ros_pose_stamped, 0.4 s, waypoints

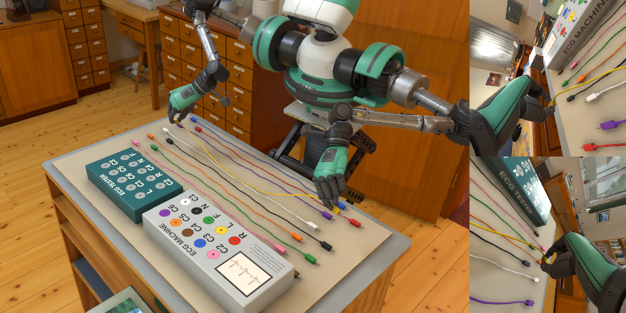R 480 -272 934, -2 -47 -88, 98 -17 7, 1, tips 16 37 124, 16 59 125, 6 45 63, -10 42 56, -22 41 51. L 482 347 944, 3 45 -89, -99 -8 -7, 1, tips 16 -36 124, 16 -59 125, 7 -45 63, -10 -42 56, -22 -42 51. Camera 1235 737 1613, -60 -58 -55, -70 71 2
right_pose: {position: {x: 0.4805, y: -0.2719, z: 0.9338}, orientation: {x: 0.748, y: 0.618, z: -0.161, w: 0.182}}
right_gripper: {position: 0.0006}
right_thumb: {thumb_x: 0.0157, thumb_y: 0.0365, thumb_z: 0.1243}
right_index: {index_x: 0.0157, index_y: 0.0594, index_z: 0.1250}
right_middle: {middle_x: 0.0063, middle_y: 0.0448, middle_z: 0.0628}
right_ring: {ring_x: -0.0102, ring_y: 0.0417, ring_z: 0.0565}
right_little: {little_x: -0.0218, little_y: 0.0415, little_z: 0.0512}
left_pose: {position: {x: 0.4817, y: 0.3468, z: 0.9440}, orientation: {x: -0.721, y: 0.654, z: 0.142, w: 0.181}}
left_gripper: {position: 0.0007}
left_thumb: {thumb_x: 0.0156, thumb_y: -0.0365, thumb_z: 0.1240}
left_index: {index_x: 0.0157, index_y: -0.0593, index_z: 0.1250}
left_middle: {middle_x: 0.0066, middle_y: -0.0449, middle_z: 0.0628}
left_ring: {ring_x: -0.0096, ring_y: -0.0420, ring_z: 0.0560}
left_little: {little_x: -0.0219, little_y: -0.0419, little_z: 0.0507}

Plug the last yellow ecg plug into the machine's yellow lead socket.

right_pose: {position: {x: 0.5726, y: -0.2192, z: 0.9907}, orientation: {x: 0.816, y: 0.574, z: 0.009, w: 0.068}}
right_gripper: {position: 0.0000}
right_thumb: {thumb_x: 0.0178, thumb_y: 0.0541, thumb_z: 0.1177}
right_index: {index_x: 0.0187, index_y: 0.0430, index_z: 0.1185}
right_middle: {middle_x: 0.0062, middle_y: 0.0443, middle_z: 0.0632}
right_ring: {ring_x: -0.0100, ring_y: 0.0425, ring_z: 0.0558}
right_little: {little_x: -0.0214, little_y: 0.0414, little_z: 0.0513}
left_pose: {position: {x: 0.5469, y: 0.3065, z: 1.0016}, orientation: {x: -0.787, y: 0.614, z: -0.018, w: 0.061}}
left_gripper: {position: 0.0005}
left_thumb: {thumb_x: 0.0167, thumb_y: -0.0486, thumb_z: 0.1197}
left_index: {index_x: 0.0174, index_y: -0.0481, index_z: 0.1211}
left_middle: {middle_x: 0.0065, middle_y: -0.0450, middle_z: 0.0627}
left_ring: {ring_x: -0.0097, ring_y: -0.0418, ring_z: 0.0560}
left_little: {little_x: -0.0216, little_y: -0.0419, little_z: 0.0506}
